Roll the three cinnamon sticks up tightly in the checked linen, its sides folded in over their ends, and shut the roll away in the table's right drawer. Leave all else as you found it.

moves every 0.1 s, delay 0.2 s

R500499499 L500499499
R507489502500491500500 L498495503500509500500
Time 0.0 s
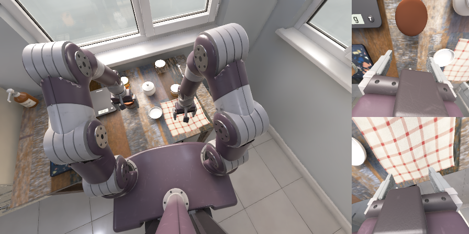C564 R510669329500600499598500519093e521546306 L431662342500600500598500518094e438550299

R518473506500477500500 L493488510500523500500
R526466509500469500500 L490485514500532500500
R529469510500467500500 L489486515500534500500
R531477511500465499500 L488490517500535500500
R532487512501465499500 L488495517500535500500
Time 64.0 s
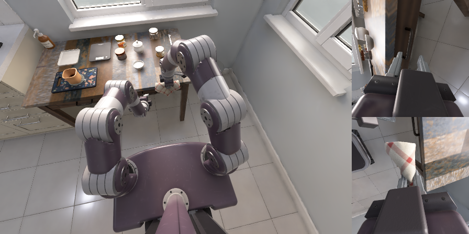C564 R486665381495597525481474595016e512561321 L447698383499558582511581443043e447598318

hold
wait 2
L501507512500500499500
L502515525500501499500
L501518529
L501516527
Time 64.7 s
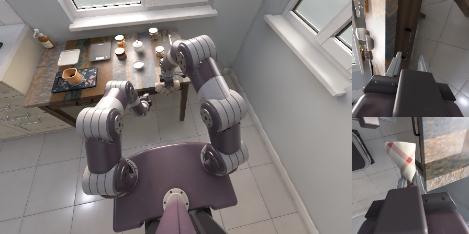C564 R486665382495597526482474595016e512561321 L447700388500557582511581443046e447603320

L501512521
L501509515500500499472
L501505509
L501502504500501500460
L501501502
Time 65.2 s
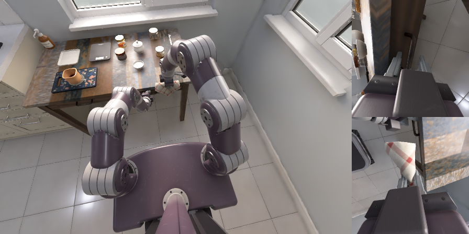C564 R486665381495597526482474595016e512561321 L448707399501557582511581443041e447612322

hold
L500502501
hold
hold
L502502493
L504501482
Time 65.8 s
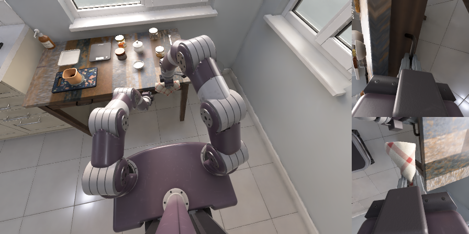C563 R486665382495597526482474595016e512562322 L447708401501557582511581443010e447613323

L508501463
L510501450
L511501445
L511501446
L510501447
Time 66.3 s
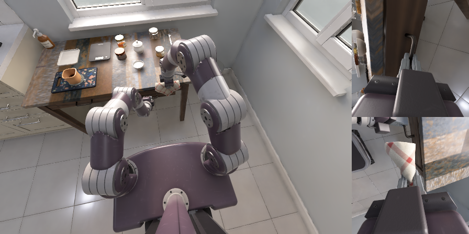C564 R486665381495597525482474595016e513561320 L450708387501556583511582444010e449609319

R499500499 L510501447
R490507500503500501500 L510501446
R479514501505500501500 L510501446
R475517501505500501500 L510501446
R474518501506500501500e491512502 L509501448e522508491
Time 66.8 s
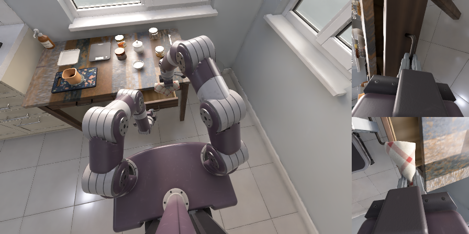C564 R483667381494596528482472594016e509564321 L456708357501556583512582444010e457607312

R475518501506500501500e483519503 L507501457499501501500
R476517501505500501500e485520502 L504501470
R485510501504500501500e491514501 L502501483
R495502500e497505500
Re500501501
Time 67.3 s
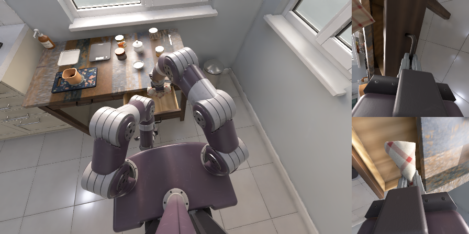C564 R470677383493593536482463591016e501573322 L460708337501556583512582444010e467610308

hold
hold
R500499499
hold
hold
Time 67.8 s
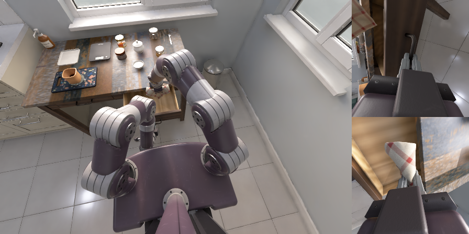C564 R469677383493593537482462591016e501573322 L460707337501556583512582444010e467610308

hold
hold
hold
hold
hold
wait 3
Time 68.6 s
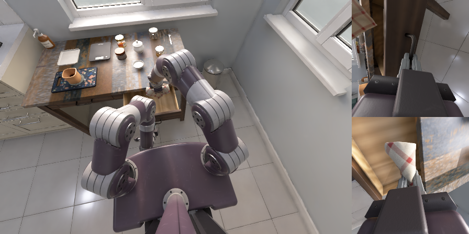C564 R469677383493593537482462591016e501573322 L460707337501556583512582444010e466610308

R497520503504500501500
R493541506509500502500
R492548507511500502500
R493544506509500502500
R496536502506500502500
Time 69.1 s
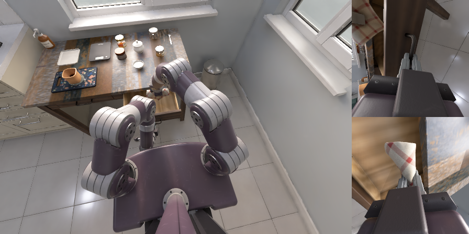C564 R468689385492589544483455588016e500581323 L460707337501556583512582444010e467610308

R499529496
R502522484498500500500
R505519472492500498500
R506518467484500497500
R507517468479500496500
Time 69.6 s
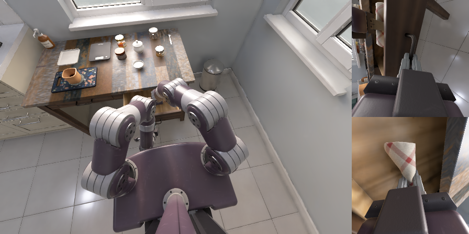C564 R467707380491589545484454587016e498600321 L460707337501556583512582444010e466610308

R507513475477500495500e491496523
R505511481477500496500
R501508485477499497500
R500505489483499498500
hold
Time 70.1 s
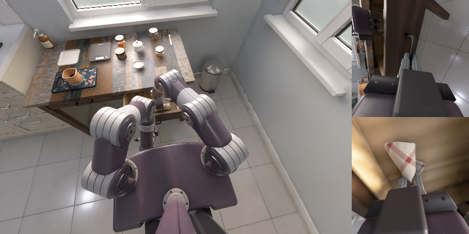C564 R470714369499599511482489598016e494599330 L460708337501556583512582444010e467610308

hold
hold
hold
hold
hold
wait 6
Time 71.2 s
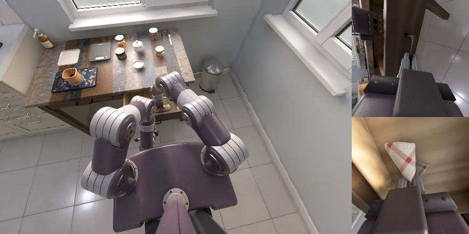C564 R470715367500600500481500598016e495603331 L460708337501556583512582444010e467610308

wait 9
R500499503500500500510
R499498507501500500529
R498495512504500501500
R497492516507500502520
R497488517510500502500
R497486517511500502500
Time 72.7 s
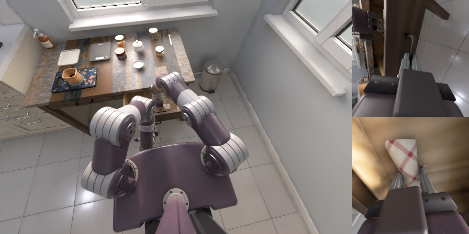C564 R469714371499600504481496598060e496603332 L460708337501556583512582444010e466610308

R497485514512500502500
R498484510511500502500
R499479503507500501500
R501472499
R506467495496500499500
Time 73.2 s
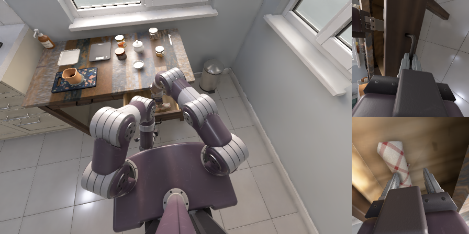C564 R468708379495598522481478596065e496597331 L460708337501556583511582444010e466610308

R512465493490500498500
R519464490484500497500
R521465489482500497500
R514477492487500498500
R505491496
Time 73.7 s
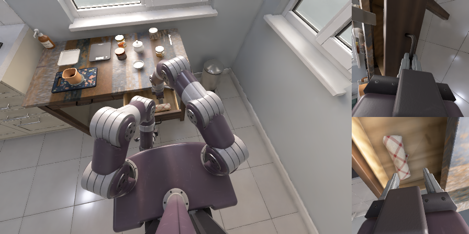C564 R472690377498599512481488597065e500582330 L460708337502556583511582444010e466610308

hold
hold
R513492494 L497501508
R526485489 L495501522
R530482487 L492501539
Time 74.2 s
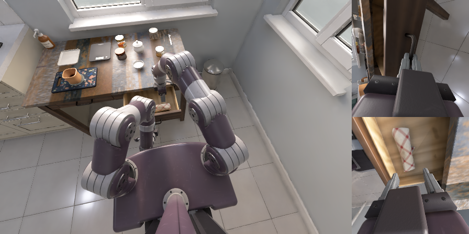C564 R477684374500600500481500598065e504578330 L460708337502556583511582444010e465610309

R530483487 L490501550
R530483488499500499500 L489501555
R531483487 L490501554
R532483487 L490501554
R529484488 L490501553
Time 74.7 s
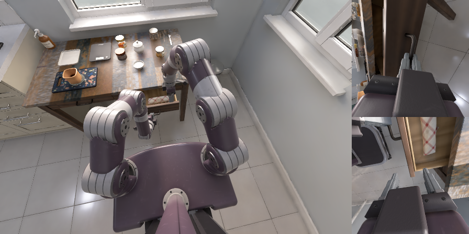C563 R491676369499600501481499598065e512566327 L456708358502557582511582443010e456607315

R518490493 L490501553
R507496497 L491501551500500501500
L492501543
L495501532
L497501522
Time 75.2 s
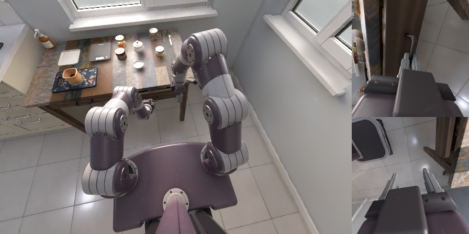C563 R502670365499600501481499598065e518558324 L450708388502557582512581443010e449609321

L498501516
L499501512
L499501510
L500501507
L500501505
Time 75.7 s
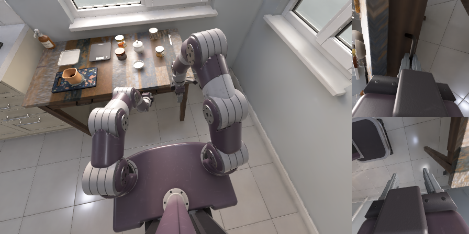C563 R502670364500600500481500598065e519558323 L448708400502557582511582443010e447613323

L500501505
L500501506
L500501507
hold
hold
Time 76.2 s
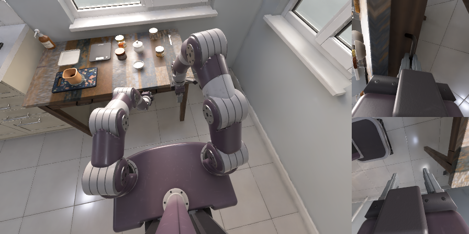C563 R502669365500600500481500598065e518558324 L447708402502557582511581443010e446613324

hold
hold
R500501502
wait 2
R499500501
hold
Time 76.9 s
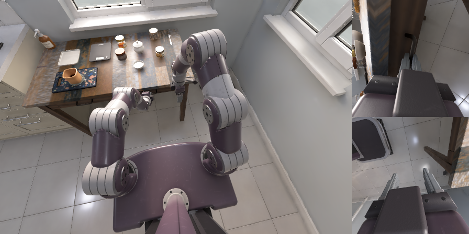C563 R502670365500600500481500598065e518559324 L447708401502557582511581443010e446613324

L500501506500500501510
L500499503
L501499496500500501520
L502495491
L502494488
L500490484
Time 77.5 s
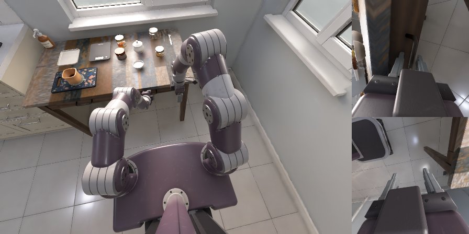C564 R502670364500600500481500598065e519558322 L448708400501558582511581443040e447612322

L499485478
L499479471
L500475465
L499473463
L499475465
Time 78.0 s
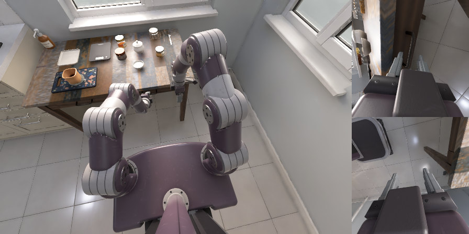C564 R502670364500600500481500598065e518558323 L447700389501557582511581443040e447599319

L500485478
L500494493
hold
L500499500
hold
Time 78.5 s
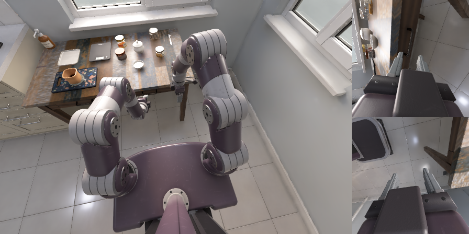C564 R502670365500600500481500598065e518558323 L447692378501557582511581443040e447591316

hold
hold
hold
hold
hold
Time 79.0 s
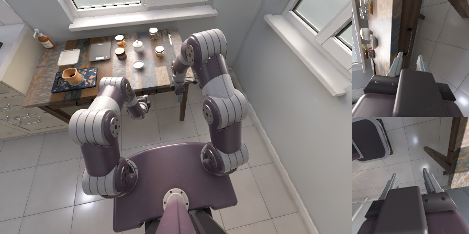C564 R502670365500600500481500598065e518558323 L447692377501557582511581443040e447591316

hold
hold
hold
hold
hold
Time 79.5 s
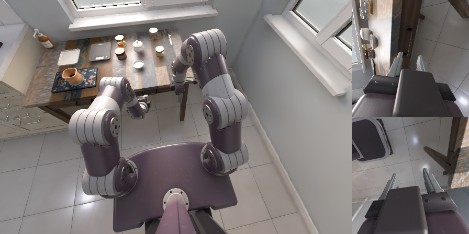C564 R502670365500600500481500598065e518558323 L447692377501557582511581443040e447591316

done
